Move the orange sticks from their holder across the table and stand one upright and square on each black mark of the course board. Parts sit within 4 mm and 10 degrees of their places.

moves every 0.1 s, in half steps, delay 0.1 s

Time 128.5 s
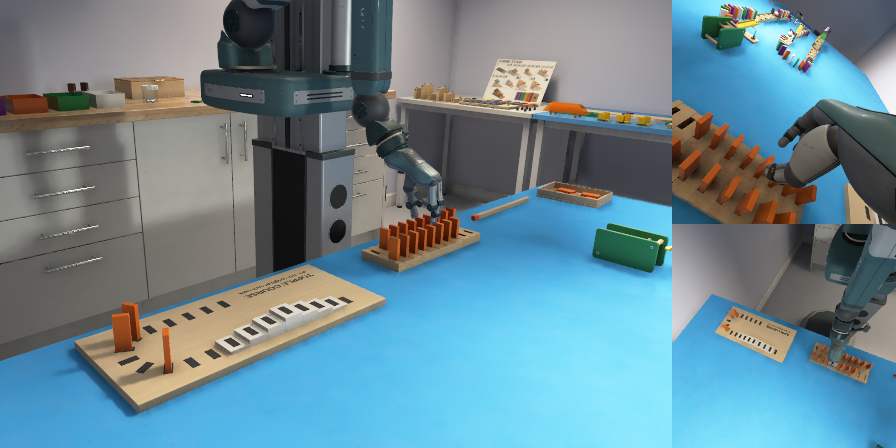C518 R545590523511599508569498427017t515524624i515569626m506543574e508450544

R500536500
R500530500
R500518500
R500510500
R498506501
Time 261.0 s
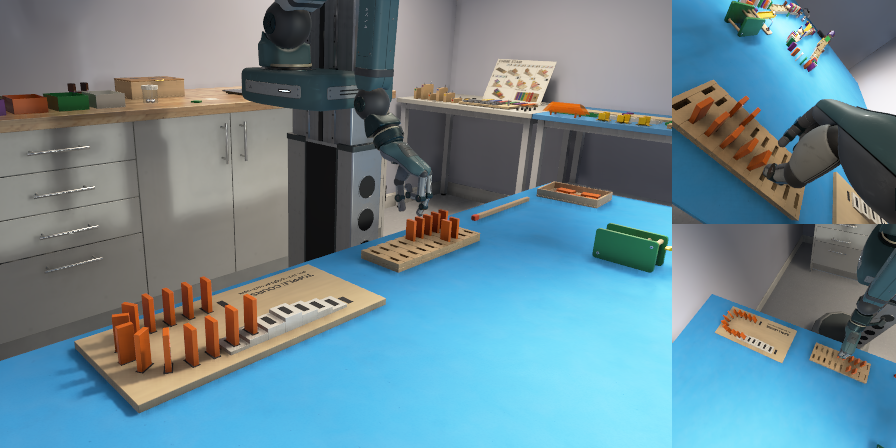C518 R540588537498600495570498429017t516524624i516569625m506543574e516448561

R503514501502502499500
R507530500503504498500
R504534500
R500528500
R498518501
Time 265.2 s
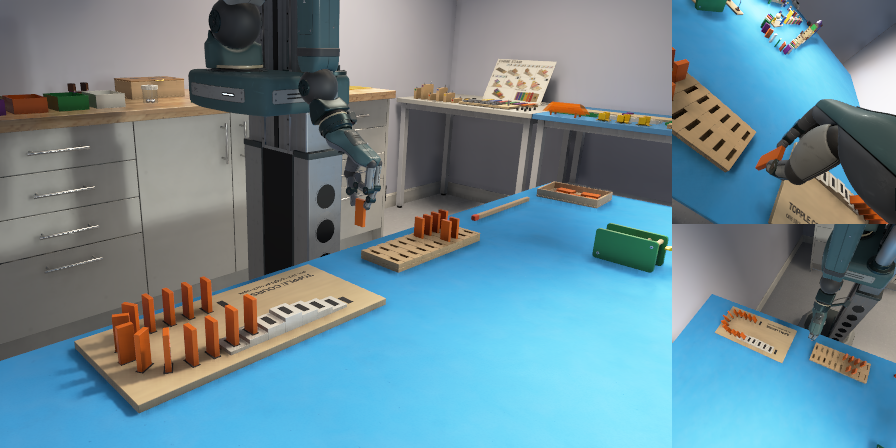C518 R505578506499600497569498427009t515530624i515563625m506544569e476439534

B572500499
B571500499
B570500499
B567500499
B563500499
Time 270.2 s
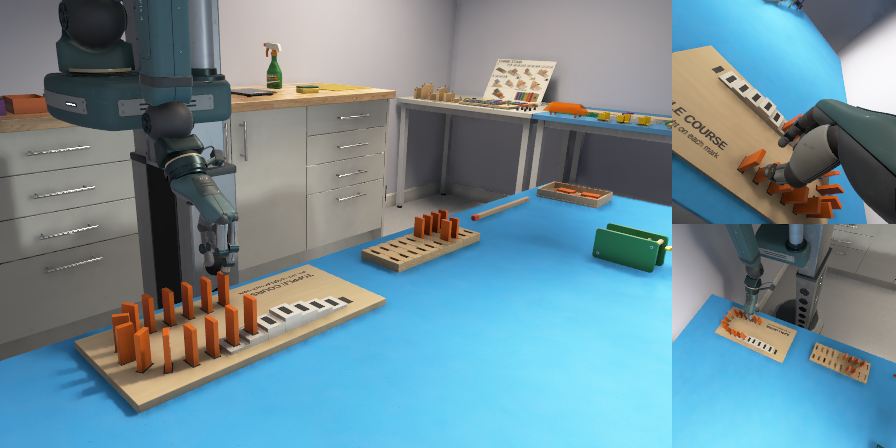C518 R455588457498600495569498427017t515524624i515569626m506543574e431448482

B475500500
B466500500
B459500500
B452500501
B445500501
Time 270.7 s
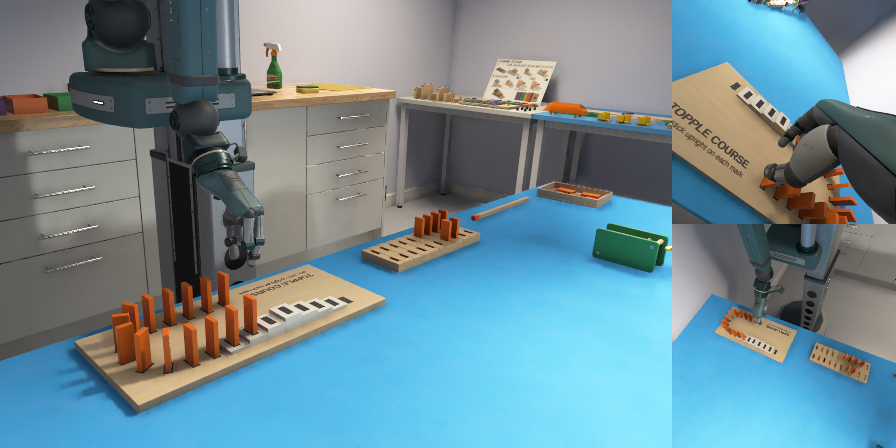C518 R467588468498600495569498427017t515524624i515569626m506543574e444448495

B439500501
B435500500
B432500500
B429500500
B428500501
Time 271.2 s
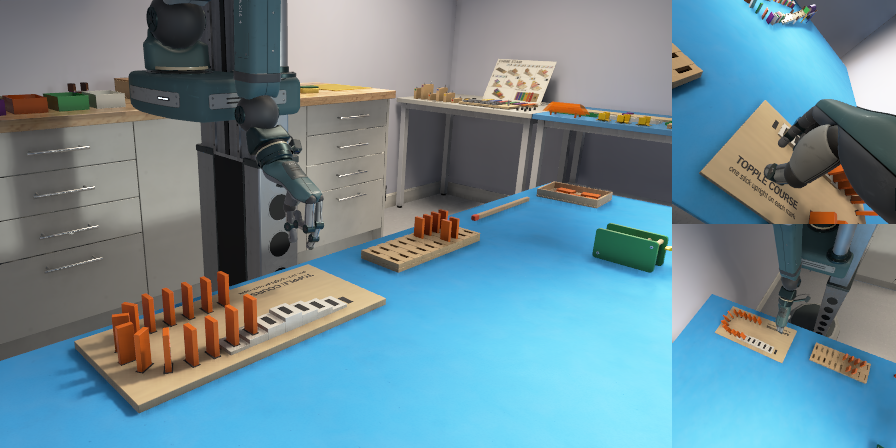C518 R491588491498600495569498428017t515524624i515569626m506543574e470448518

B427500501
B428500501
B430500501
B433500501
B437500500
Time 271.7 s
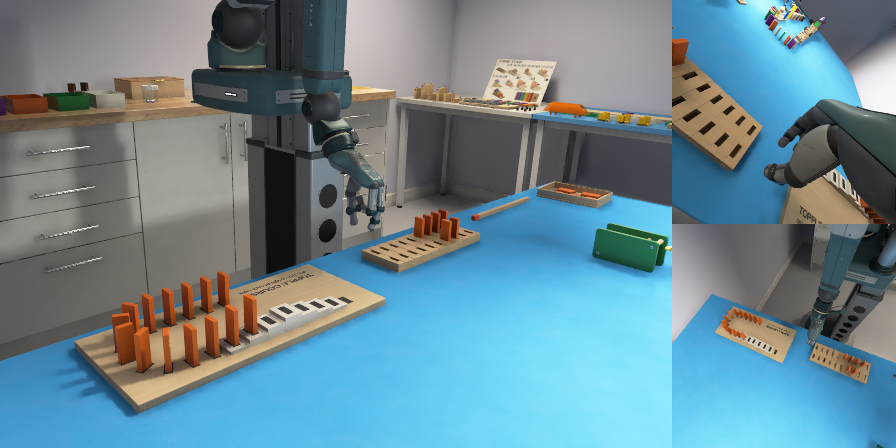C518 R522588519498600495569498428017t515524624i515569626m506543574e497448544

B442500500
B448500500
B455500500
B462500500
B470500501
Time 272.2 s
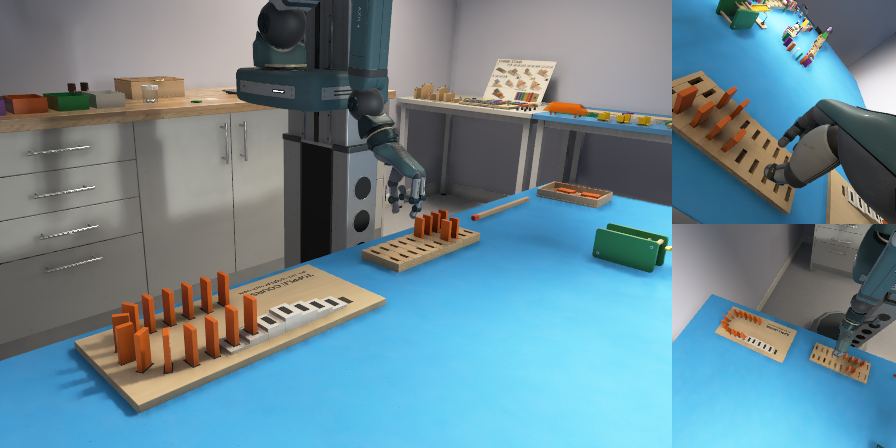C518 R540588536498600495569498428017t515524624i515569626m506543574e516448562

B478500501
B487500500
hold
hold
hold
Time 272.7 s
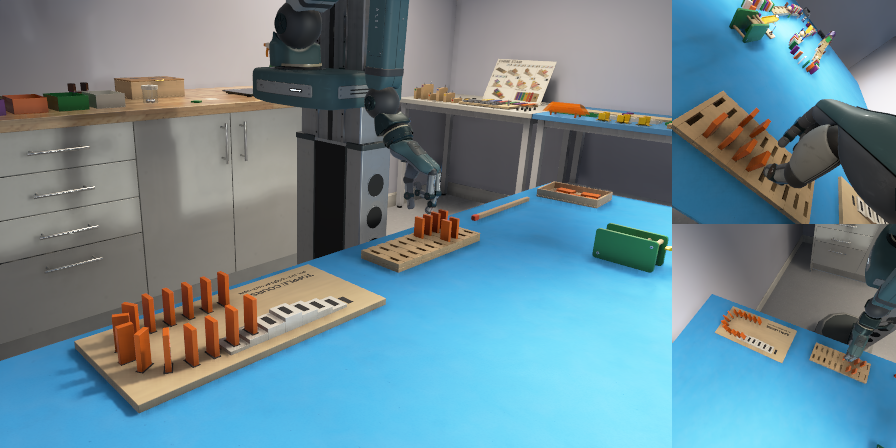C518 R546588542498600495569498428017t515524624i515569626m506543574e521448566

hold
R504514502
R505530504502502499500
R504534502
R501528502
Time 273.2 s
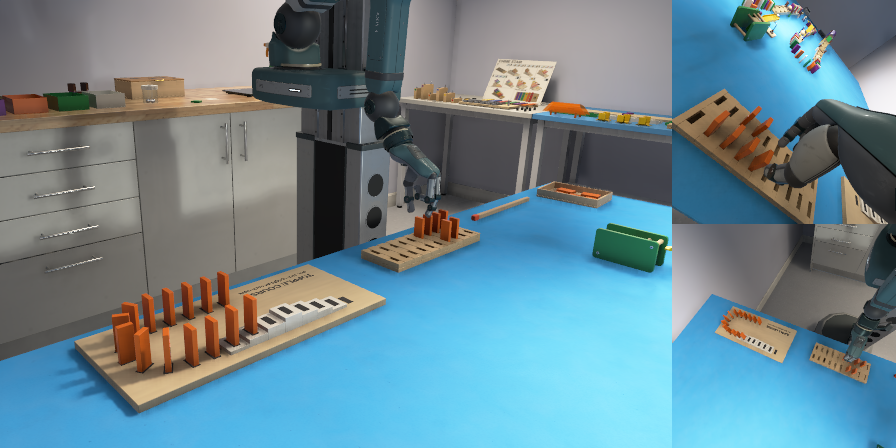C518 R546593542498600496569498427017t515524624i515569626m506543574e523452564

R498520501
R498512501
hold
hold
Rt500506500i500494500
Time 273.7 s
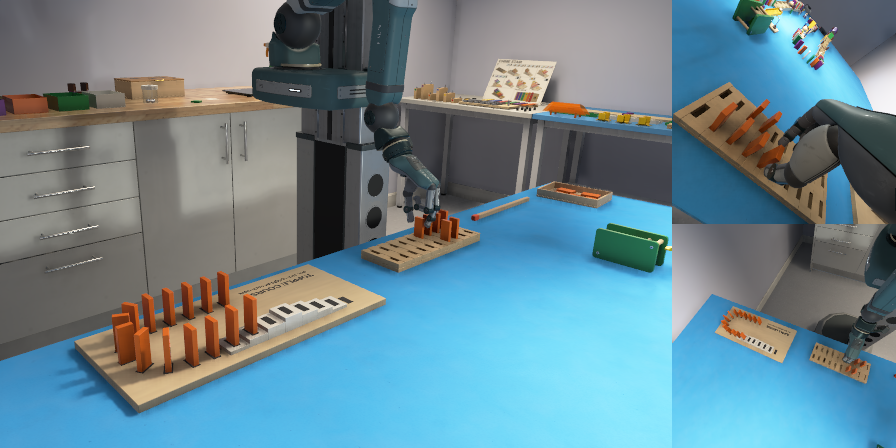C518 R546596542498600496569498427017t515524624i515569626m506543574e524455563

hold
Ri500494500
Rt500505500i500494500
Rt500502499i500497499
Rt501504498i501495498m500500498
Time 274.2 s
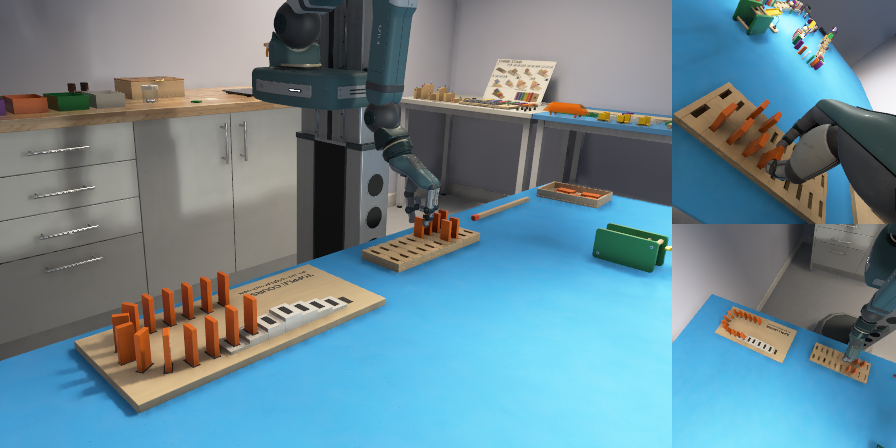C518 R546596542498600496569498427009t515529625i515563626m506543574e524455563

Ri501496498m500500497
Rt501506499i501494499m500500497
Rm500500497
hold
hold
R500486500
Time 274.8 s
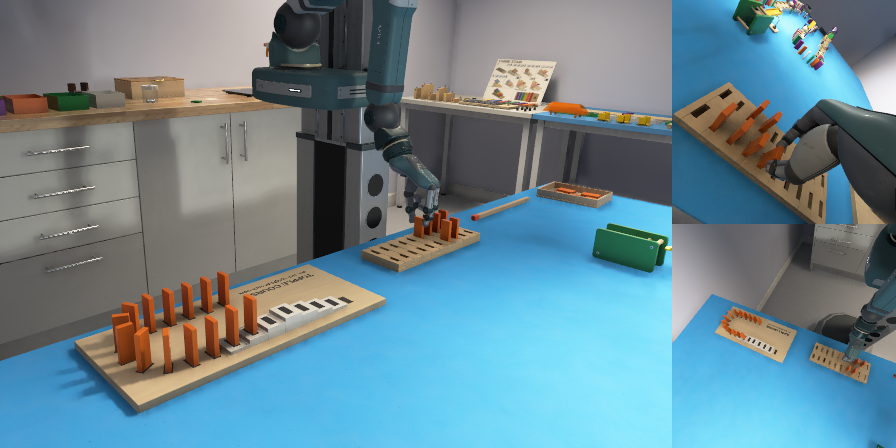C518 R546596542498600496569498427009t515529624i516562626m506544570e524455563

R500468500
R500452500
R501440502
R501436502500500500500t500506499m500500499
R500438500
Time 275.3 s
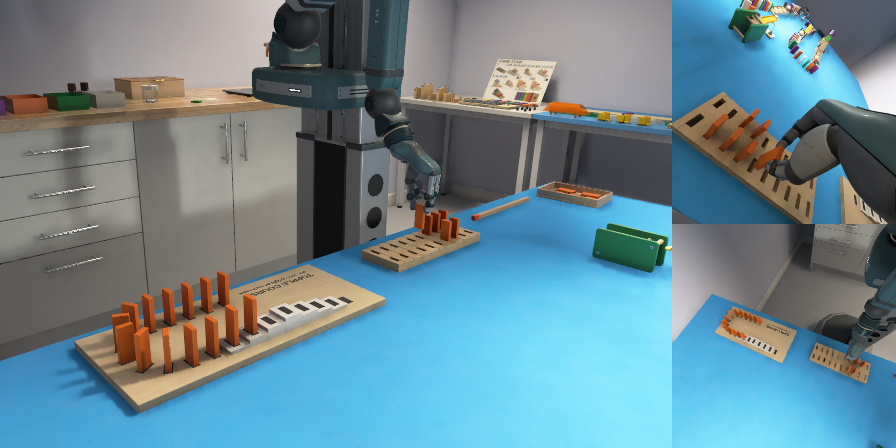C518 R546585542498600496569498427009t515529624i516562626m506544570e519443569

R501450490500502500500
R505464476
R510482459500504500500
R515494442500506500500
R515500428500508500500
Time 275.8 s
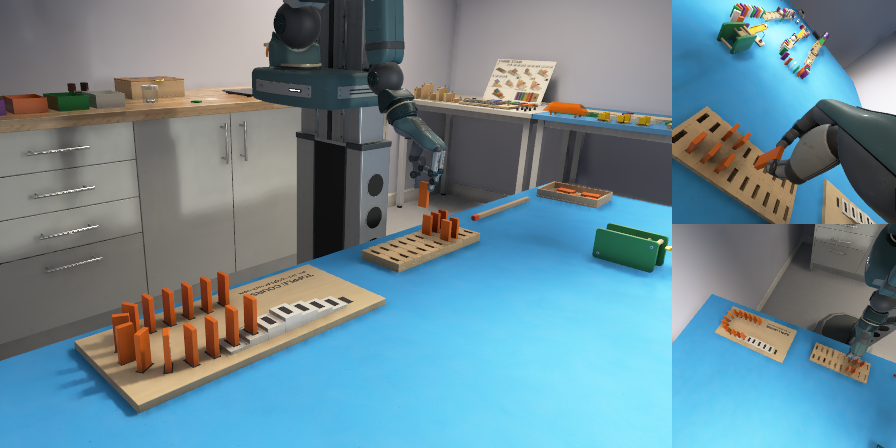C518 R548575536498600496567498426009t515529625i516562626m506544569e514437572

R514500422500508500500
R513500432500508500500
R510500450
R504498472
R501498490
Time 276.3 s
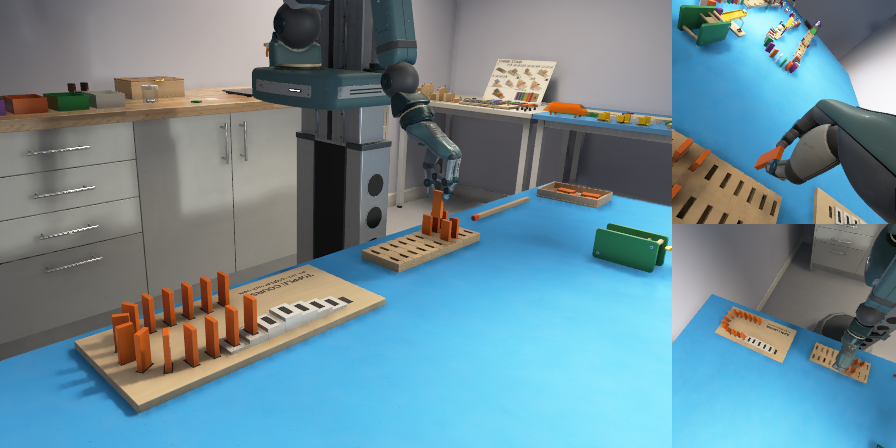C518 R552575519498600496562499422009t515529625i516562626m506544569e513441567

hold
hold
hold
B504500501
B512500501
B521500502
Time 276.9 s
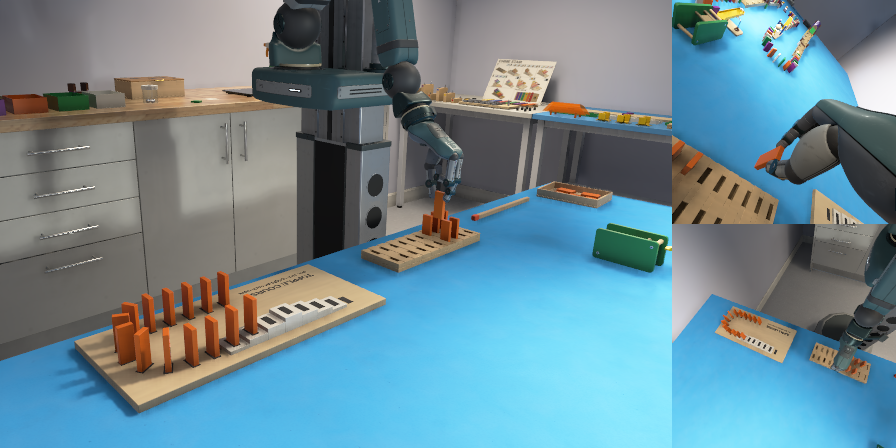C518 R551575519498600496563498422009t515529625i516562626m506544569e512441566

B529500503
B537500504
B545500505
B552500505
B558500506
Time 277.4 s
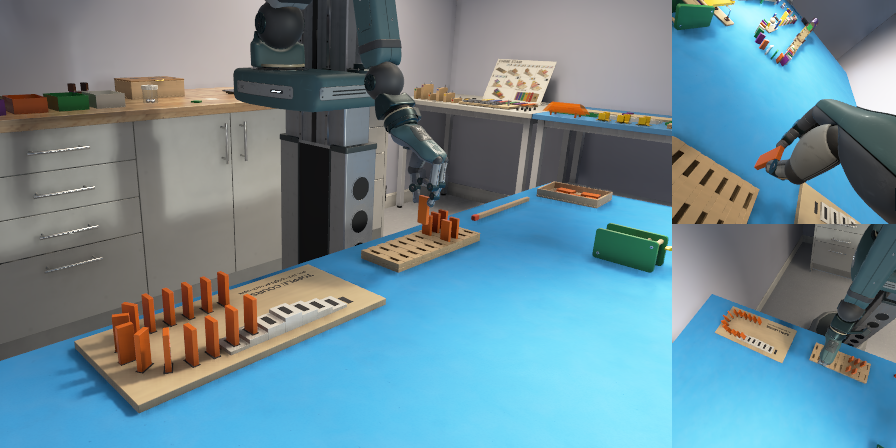C518 R539575506498600496564498423009t515529625i516562626m506544569e498441552

B562500507
B567501508
B570501507
B572500506
B572500506
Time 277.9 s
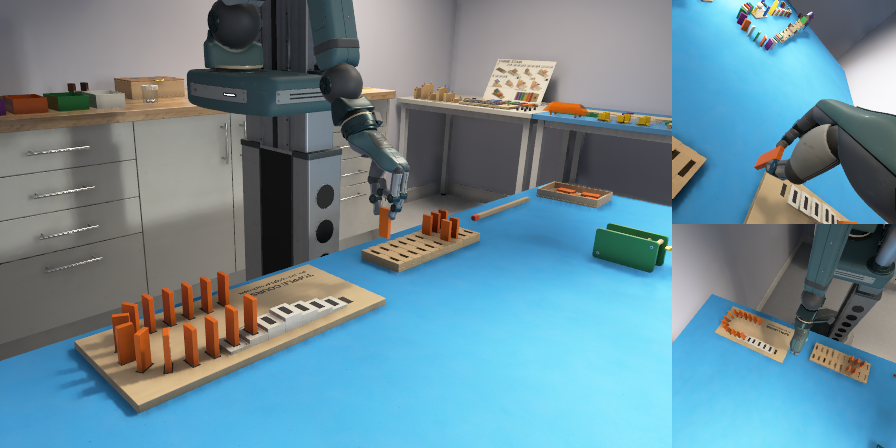C518 R517575484498600496565498424009t515529625i516562626m506544569e474441528

B573501508
B572501508
B569500506
B566500505
B562500507
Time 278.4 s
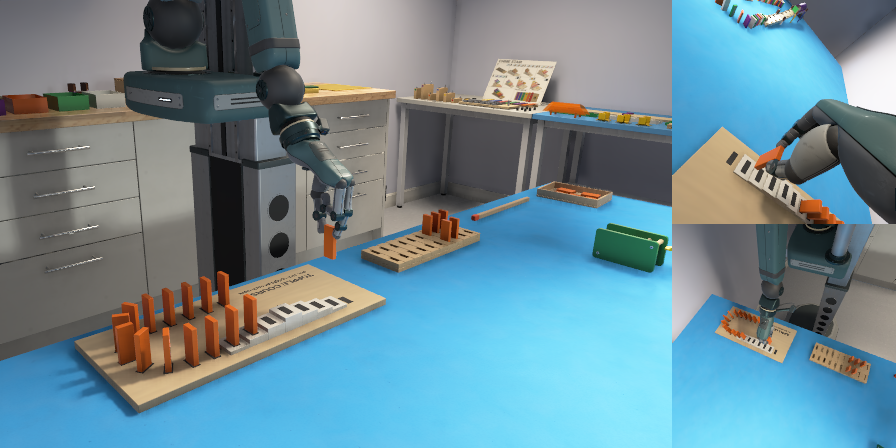C518 R494575458498600496567498426009t515529625i516562626m506544569e450441502

B556501507
B550500506
B543500503
B536500503
B527500503
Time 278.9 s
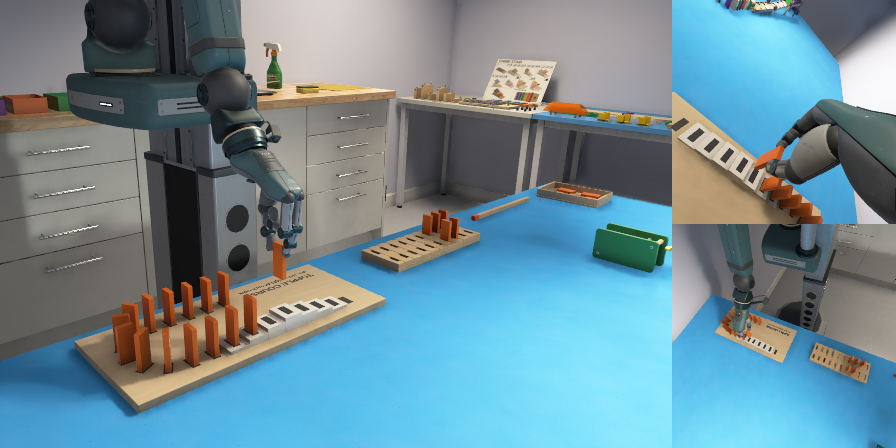C518 R478575440498600496569498427009t515529625i516562626m506544569e434441484

B519500502
B510500501
hold
hold
hold
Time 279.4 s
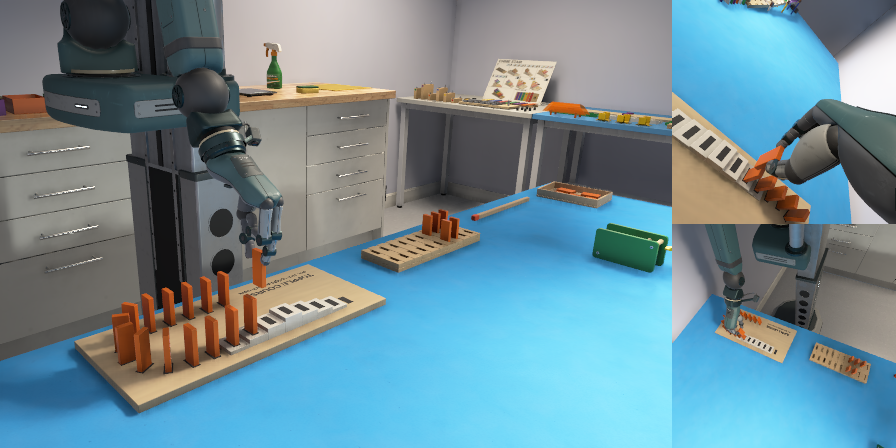C518 R474575435498600496569498428009t515529625i516562626m506544569e431441480

hold
hold
hold
hold
R504500502
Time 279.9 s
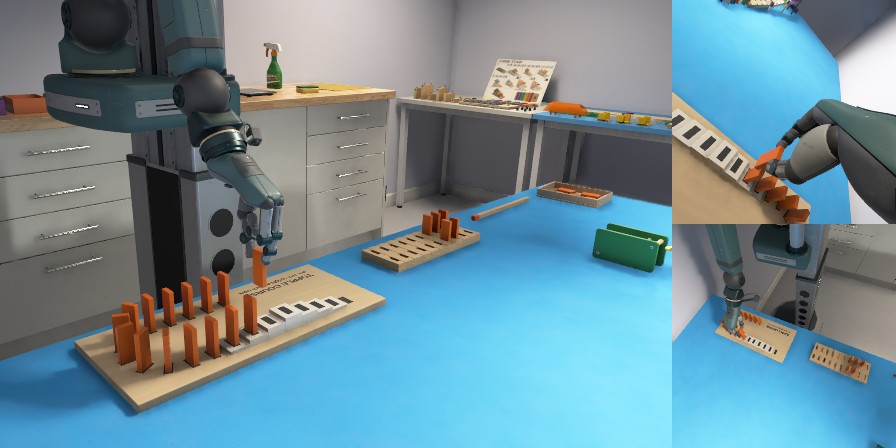C518 R474575435498600496569498428009t515529625i516562626m506544569e431441480

R506500506500498500500
R511500510500496500500
R514502512
R510516508
R504534502
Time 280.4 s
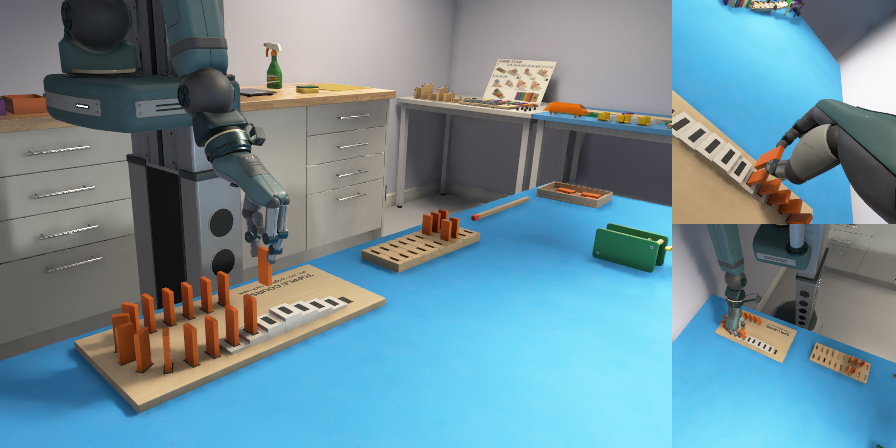C518 R476577437499600496571498429009t515529625i516562626m506544569e433442480

R500550500
R500558500
R500548500
R500532500
R499520503
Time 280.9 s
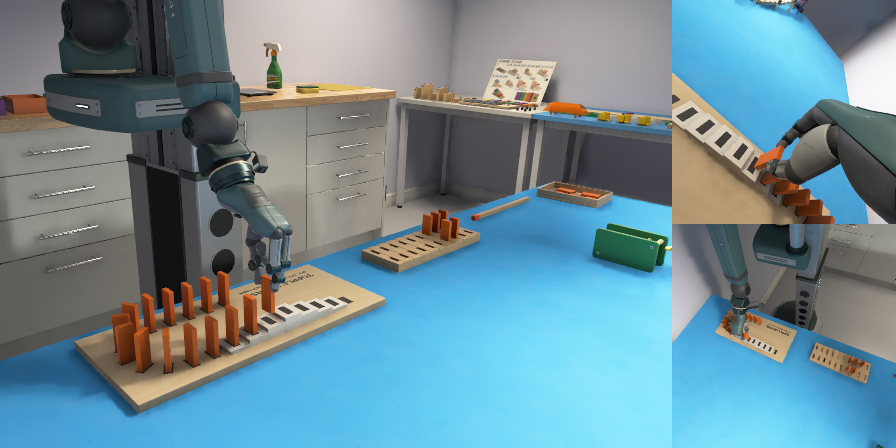C518 R476589437499600496571498429009t515529625i516562626m506544569e438451475

R499512503
R500504500
hold
hold
hold
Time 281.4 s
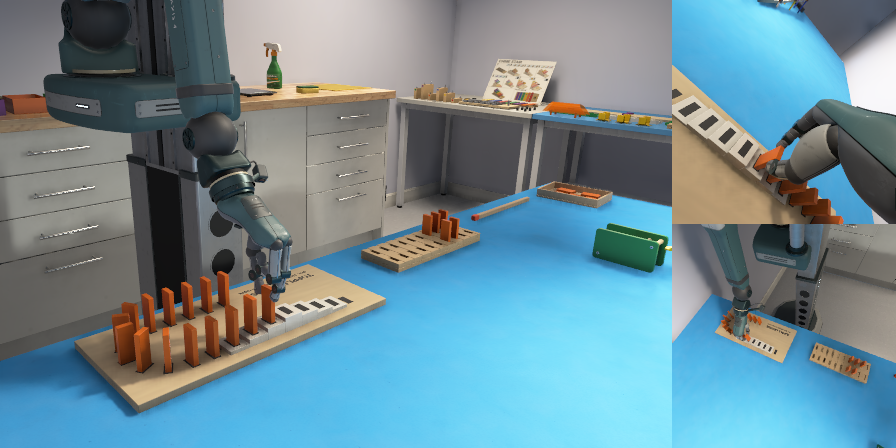C518 R476590437499600496571498429009t515529625i516562626m506544569e438453474

Rt500503499i500497499
Rt501500500i500499500
Rt500498500i500502500
Rt500496500i500504500
Rt500494500i500508500m500500501
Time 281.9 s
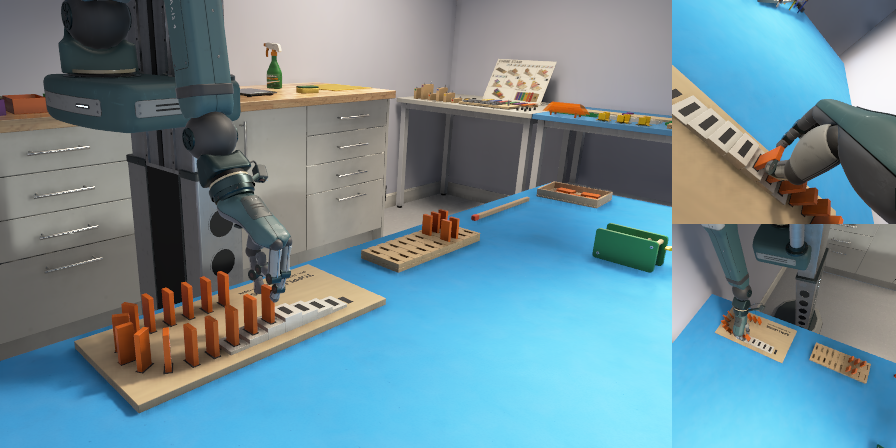C518 R476590437499600496571498429011t515528625i516564626m506544569e438453474

Rt500496500i500506500m500500502
Rt500499500
Ri500500499m500500502
R500492500m500500502
R500478500m500500502
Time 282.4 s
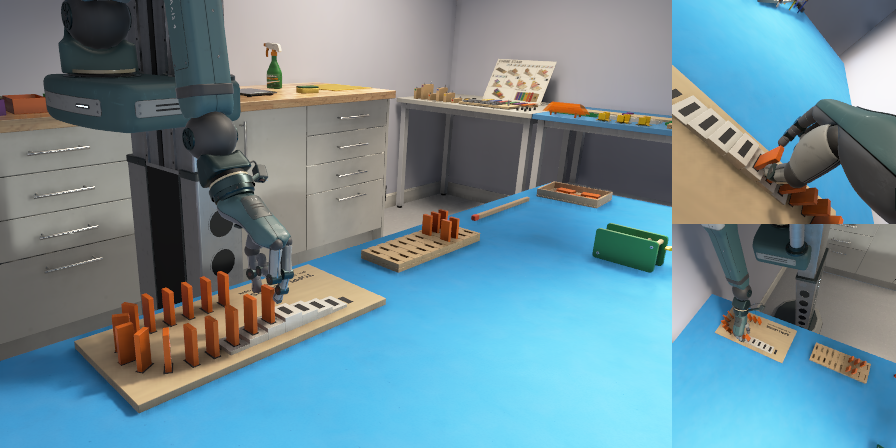C518 R476589437499600496571498429018t515524625i516570625m507544572e438452475

R500468504m500500502
R498468513502500499500m500500502
R497478523502502496500
R497490530504504495500
R496498525
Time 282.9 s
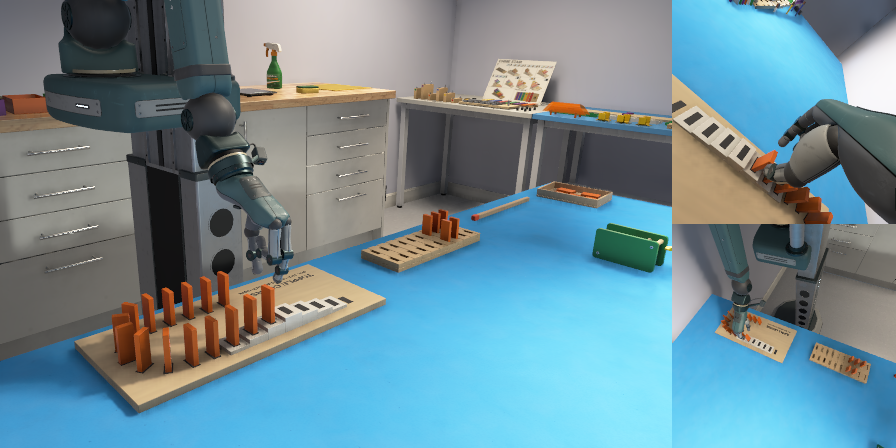C518 R476583442501600498569498428018t515524625i516570625m507544574e436447478

R498500513
hold
hold
hold
B496500500
B488500500
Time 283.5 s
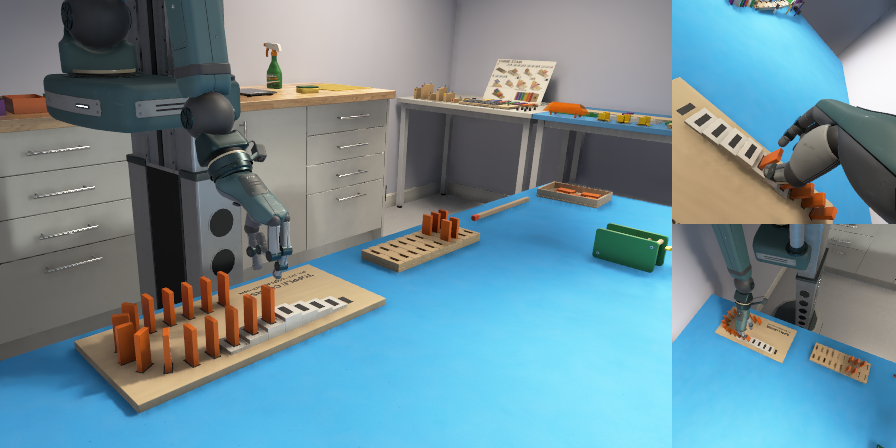C518 R476583443501600498569498428018t515524625i516570625m507544574e437446479

B479500500
B470500500
B462500500
B455500500
B448500500
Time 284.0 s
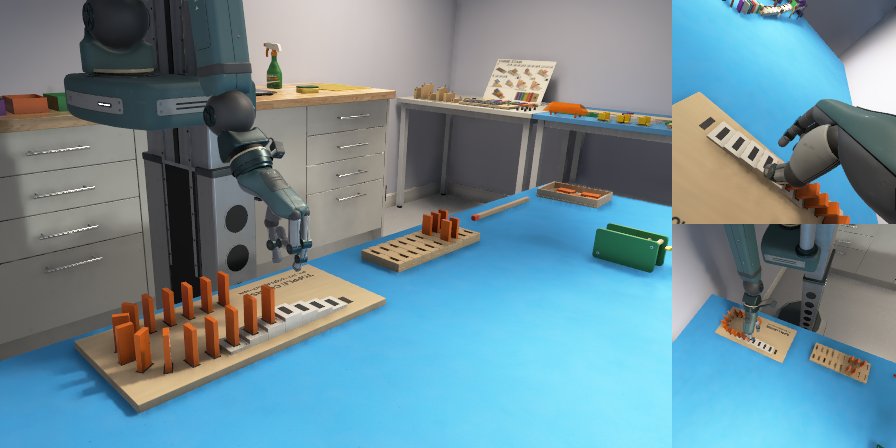C518 R487583456501600498569498428018t515524625i516570625m507544574e448446492

B442500499
B437500499
B433500500
B430500500
B428500500
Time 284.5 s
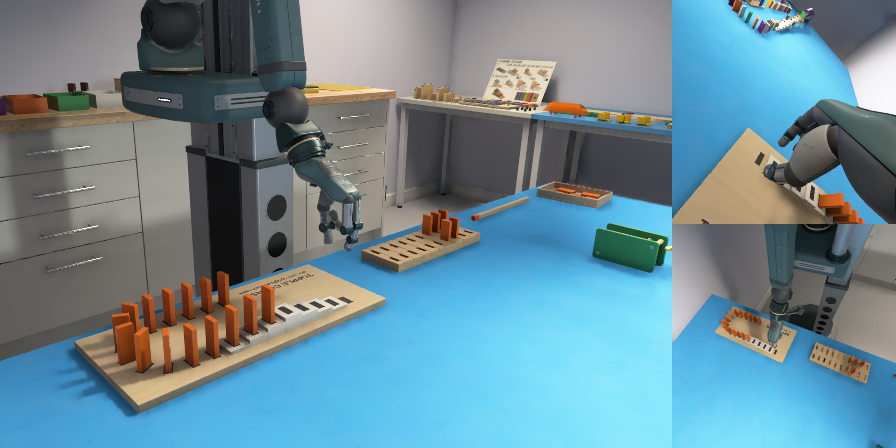C518 R507583478501600498569498428018t515524625i516570625m507544574e470446517

B427500500
B428500500
B429500499
B432500499
B435500500
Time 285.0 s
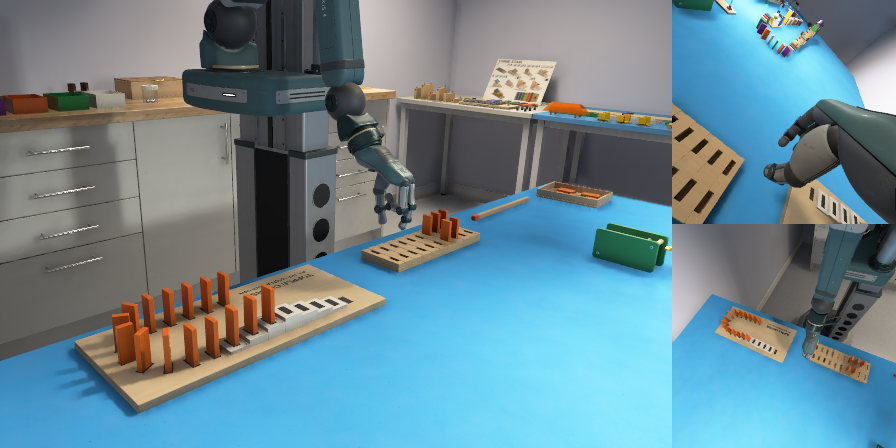C518 R534583509501600498569498428018t515524625i516570625m507544574e495446545

B440500500
B446500500
B452500500
B459500500
B467500500
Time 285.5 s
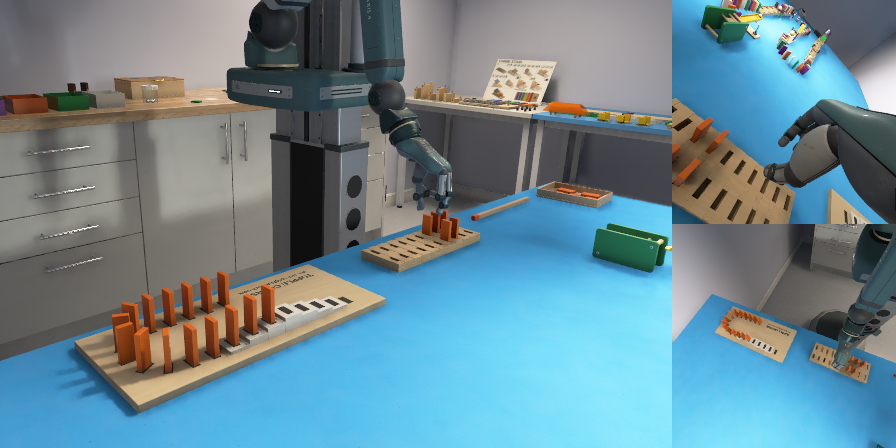C518 R551583528501600498569498428018t515524625i516570625m507544574e513446565

B476500500
B485500500
B493500500
hold
hold
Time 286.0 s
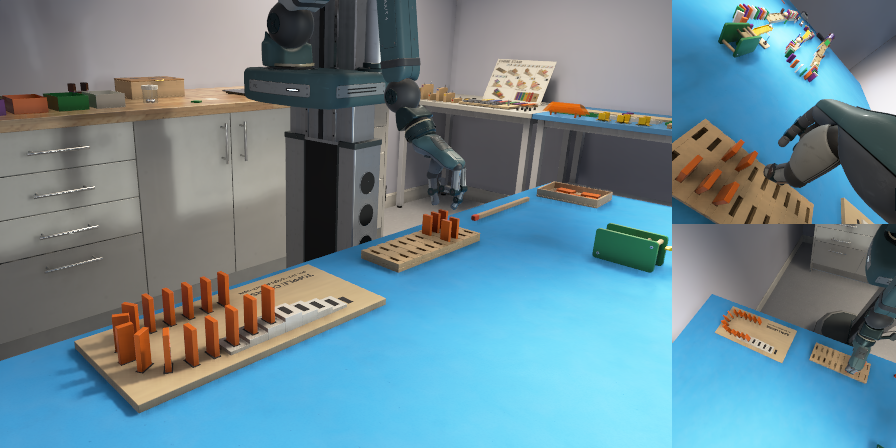C518 R557583535501600498569498428018t515524625i516570625m507544574e518446571

hold
hold
R503500505
R507500508502500499500
R511500514503500498500
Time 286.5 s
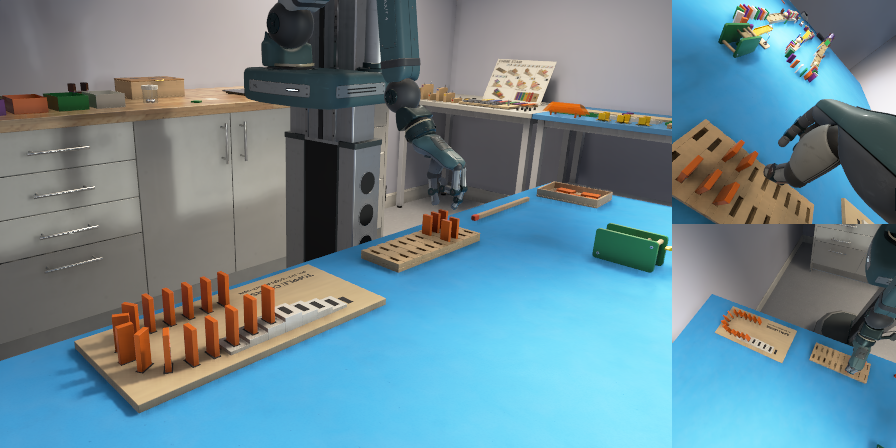C518 R558584536501600499569498428018t515524625i516570625m507544574e519446571

R514502515
R509516511501500497500
R505532504
R501540502
R500538500
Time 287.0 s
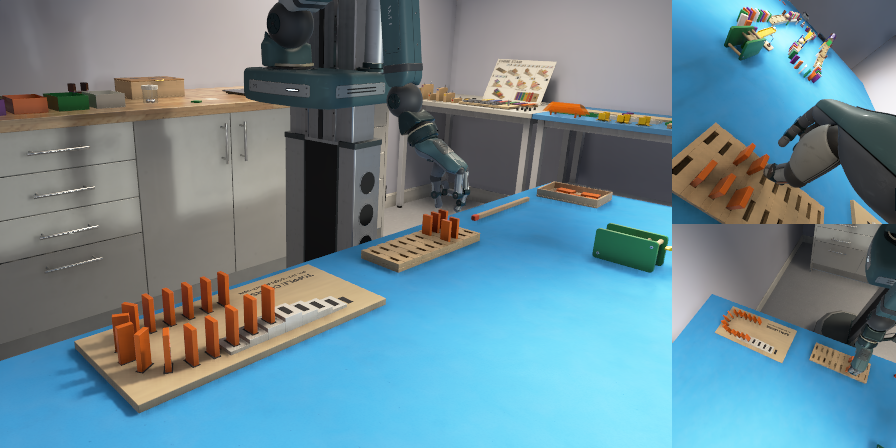C518 R560588538503600500569498428018t515524625i516570625m507544574e522451570

R498534501
R500528500500500500500
R498520501
R500510500
R500504500
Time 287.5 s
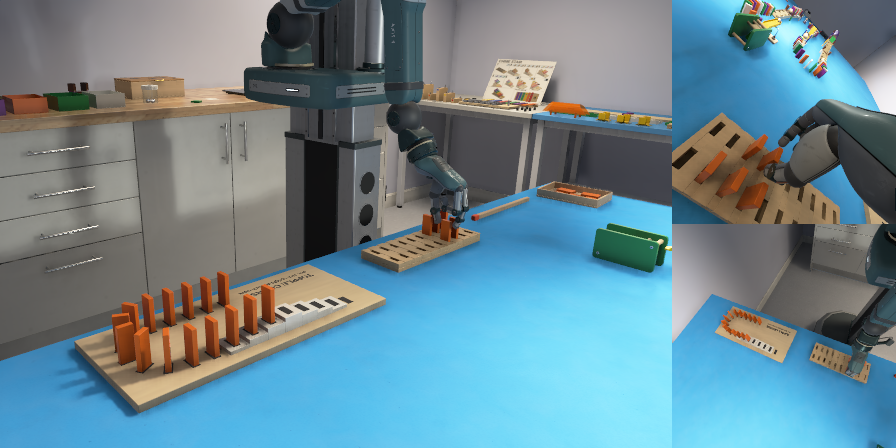C518 R560596538503600500569498428018t515524625i516570625m507544574e525457567

hold
hold
Rt500506499i499497500
hold
Rt500505500i500496500
Rt500503500i500496500
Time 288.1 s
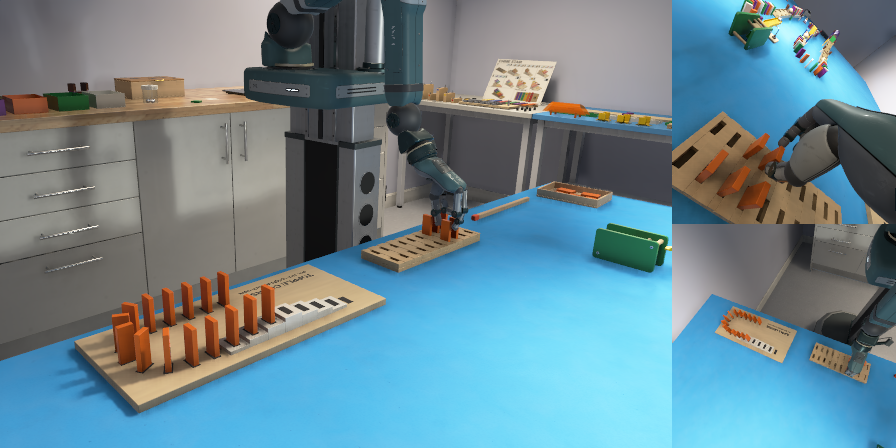C518 R560596538503600500569498428012t515529624i515567625m507544574e525457567

Rt500503500i500496500
Rt500504500i500496500
Rt500502499i500498499
Rt500503499i501497499m500500498
Rt500504499i501495499m500500497
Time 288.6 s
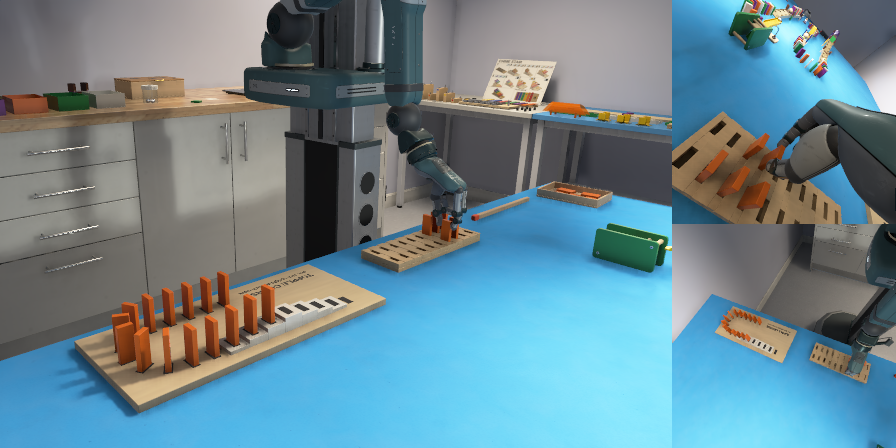C518 R560596538503600500569498428009t515530624i515565625m507544574e525457567

Rm500500497
Rm500500497
hold
hold
R500486500
R500468500
